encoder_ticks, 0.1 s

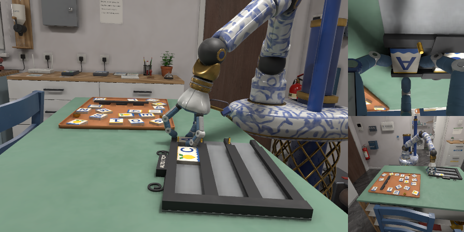R joints -71 48 -36 91 23 39 -22, 478 374 13, 27 -1 -96, 59 80 15, 46, tips 0 -35 135, 28 17 135, -21 13 130. Torso joints 545. Base. Camera 593 1081 259, -12 -96 -24, -99 12 4
1235,2595,1636,3080,2310,2493,1799,46,0,-35,135,28,17,135,-21,13,130,545,0,0,2048

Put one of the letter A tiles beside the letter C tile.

1260,2566,1661,3105,2333,2467,1774,50,0,-37,138,30,18,137,-24,15,131,545,0,0,2048
